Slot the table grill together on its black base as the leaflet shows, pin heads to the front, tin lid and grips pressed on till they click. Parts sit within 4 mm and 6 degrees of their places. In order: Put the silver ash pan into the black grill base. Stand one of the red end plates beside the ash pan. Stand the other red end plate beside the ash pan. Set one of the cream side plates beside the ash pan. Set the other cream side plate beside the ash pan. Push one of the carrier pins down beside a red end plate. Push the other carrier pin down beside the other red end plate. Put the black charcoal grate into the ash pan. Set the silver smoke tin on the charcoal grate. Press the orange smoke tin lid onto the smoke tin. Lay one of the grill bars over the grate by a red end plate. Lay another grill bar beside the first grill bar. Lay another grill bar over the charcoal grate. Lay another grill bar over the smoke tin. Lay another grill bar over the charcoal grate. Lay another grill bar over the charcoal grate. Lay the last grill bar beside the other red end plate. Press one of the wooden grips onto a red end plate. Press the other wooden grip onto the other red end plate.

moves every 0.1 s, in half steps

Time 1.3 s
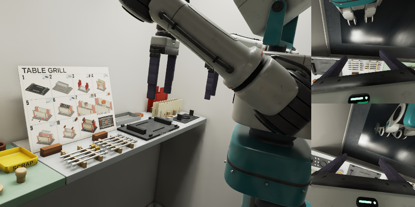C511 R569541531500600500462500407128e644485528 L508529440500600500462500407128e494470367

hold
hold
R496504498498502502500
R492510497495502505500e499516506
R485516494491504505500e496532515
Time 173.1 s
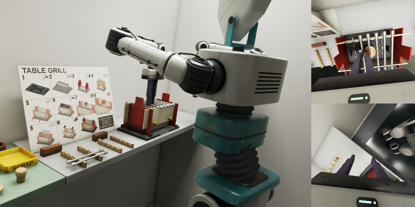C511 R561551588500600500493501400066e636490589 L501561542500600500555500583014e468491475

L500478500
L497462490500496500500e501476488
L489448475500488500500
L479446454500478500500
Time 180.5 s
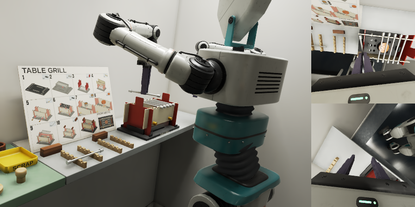C511 R561551588500600501493501400066e636490589 L494545523500600500536500593007e462483454

L518540570500534500500
L514550565500530500500
L508546547502520500500
L501532528504510500500
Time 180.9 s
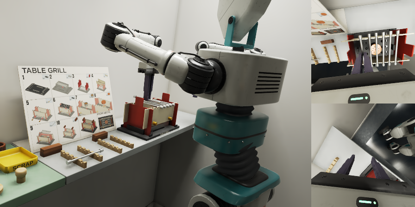C511 R561551588500600501493501400066e636490589 L496555536500600499554501584007e465488467

L499516512502504500500
L500506504
hold
hold
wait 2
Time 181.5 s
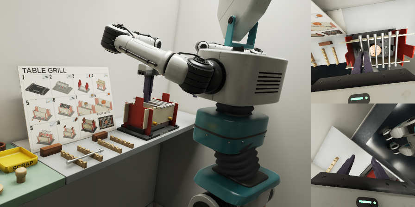C511 R561551588500600500493501400066e636490589 L496556537500600500554500584007e465489468

hold
L500506498e500496496
L502514498500502502500
L502516498
L502516500
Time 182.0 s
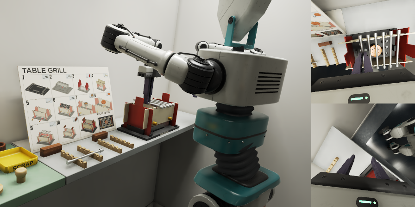C511 R561551588500600500493500400066e636490589 L497558536499600500555501583007e465489468

L500514500
L500512498
L500508498
hold
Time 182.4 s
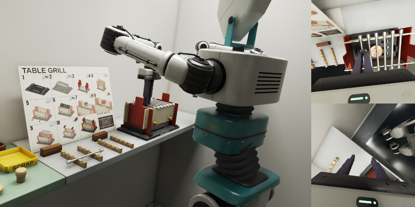C511 R561551588500600500493501400066e636490589 L497561536499600500555500583007e465491468

hold
L500500500500500500510
L500500500500500500507
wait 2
L500498500
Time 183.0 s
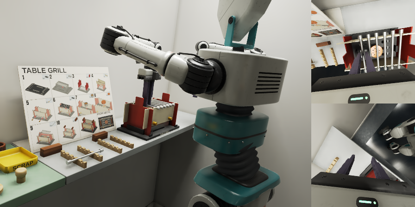C511 R561551588500600501493501400066e636490589 L497561536499600500555500583015e465491468

L500486500
L498470498
L495458489500494500500
L489450477500486500500
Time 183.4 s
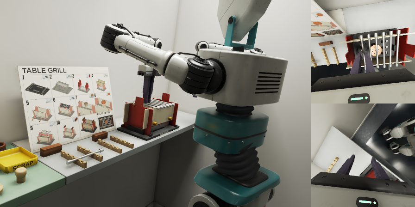C511 R561551588500600500493500400066e636490589 L496555535499600500554500584014e465489467

L479442456500476500500e490468451
L471440437500466500500
L465454426500462500500
L463476424500462500500
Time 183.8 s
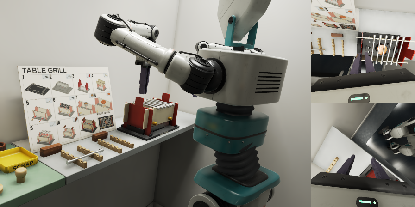C511 R561551588500600500493500400066e636489589 L490544523499600501533499594014e462483453

L463498422498462498500
L461514420498462498500e488514415
L460528418498462500500e492520410
L461534420498462500500e494528412
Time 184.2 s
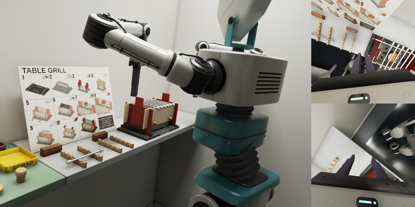C511 R561551588500600500493500400066e636490589 L482546505499600501504499600014e459487434

L461538422498462500500
L461542424498462500500
L461542426500462500500
L463540428500462500500
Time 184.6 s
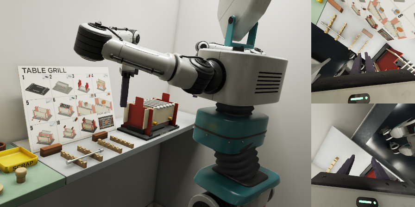C511 R561551588500600500493500400066e636490589 L473555489500600501475499597014e460496415

L463540428498462500500
L461542428498462500500
L461544424498462500500
L461546420500462500500
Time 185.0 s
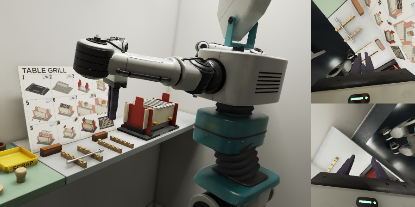C511 R561551588500600500493500400066e636490589 L465564473500600501448499586014e466505398

L460550418500462500500
L458552416498462500500
L458552416498464500500e556540441
L463550420498466502500e553536450
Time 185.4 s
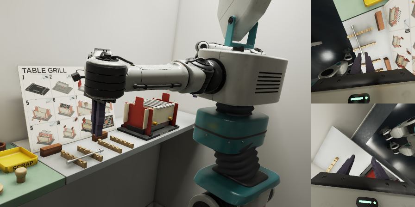C511 R561551588500600500493500400066e636490589 L456575454500600500426500568014e477514382

L473536441500474502500
L483522462500484500500
L490510481498492500500
L495504493
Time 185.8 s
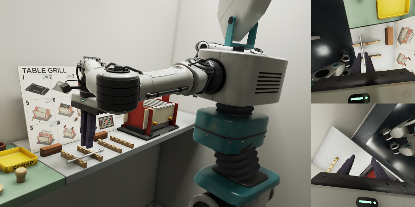C511 R561551588500600500493500400066e636490589 L452581445500600501418500557014e484517376

hold
L500500500
hold
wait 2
L500510500500498500500
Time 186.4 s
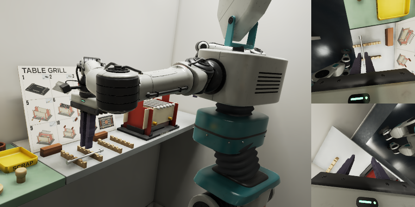C511 R561551588500600501493501400066e636490589 L452581445500600500417500556014e484517377

L502520500
L502532502
L502538502
L500532500
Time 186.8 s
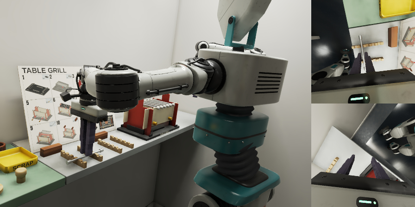C511 R561551588500600501493501400066e636490589 L452588445500600500417500556014e484517377

L500520500
L500510500
hold
hold
L500500500500500500486
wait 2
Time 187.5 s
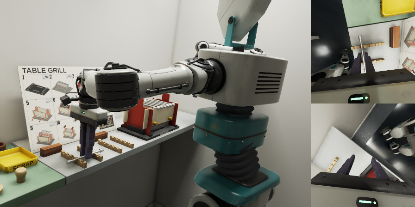C511 R561551588500600501493501400066e636490589 L452590445500600500417500556014e484516377

hold
hold
hold
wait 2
L500486500
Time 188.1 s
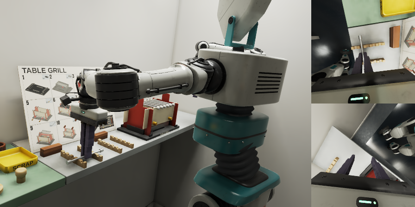C511 R561551588500600500493501400066e636490589 L452590445500600500417500556007e484516377

L500472502502498500500
L508464515502492500500
L518460530500484500500
L526452549498474500500
